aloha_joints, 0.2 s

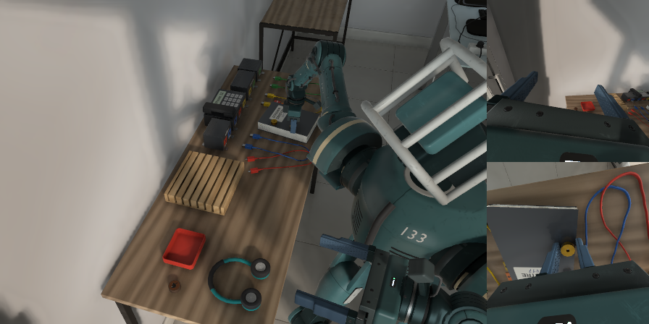R joints 60 126 -142 70 -18 40 118, -161 -683 53, 1 0 -100, 67 74 1, 30. L joints 75 50 -27 138 -104 57 26, 366 67 557, 57 -82 -7, -82 -55 -17, 110. Torso joints 412. Base. Camera 614 296 1112, -34 -61 -71, -86 50 -2
[1.303, 0.869, -0.472, 2.402, -1.811, 1.003, 0.456, 1.00, 1.043, 2.200, -2.487, 1.216, -0.319, 0.695, 2.057, 0.27, 0.412, 0.000, 0.000, 0.000]

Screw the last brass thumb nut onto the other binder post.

[1.305, 0.867, -0.474, 2.401, -1.813, 1.005, 0.457, 1.00, 1.130, 2.260, -2.436, 1.210, -0.517, 0.730, 1.635, 0.28, 0.412, 0.000, 0.000, 0.000]
